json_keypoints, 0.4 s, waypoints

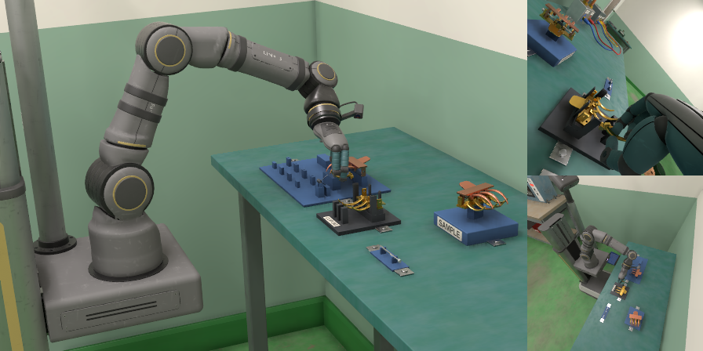R 447 -121 858, -4 -22 -98, -22 -95 22, 0, tips 14 31 90, 16 47 91, 5 37 57. Base. Camera -163 -1524 1399, 30 90 -32, 94 -33 -5
{"arm": {"points": [451.1, -94.7, 974.6, 448.7, -111.3, 855.4, 444.3, -130.3, 859.8], "thumb": [14.3, 31.4, 89.7], "index": [15.6, 46.5, 91.2], "middle": [5.4, 36.6, 57.3]}, "base": [0.0, 0.0, 0.000]}

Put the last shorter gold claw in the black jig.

{"arm": {"points": [452.8, -116.2, 957.9, 450.2, -142.4, 840.4, 446.1, -161.1, 846.3], "thumb": [14.4, 33.3, 89.1], "index": [15.4, 45.1, 90.4], "middle": [5.3, 36.6, 58.0]}, "base": [0.1, 0.2, 0.000]}
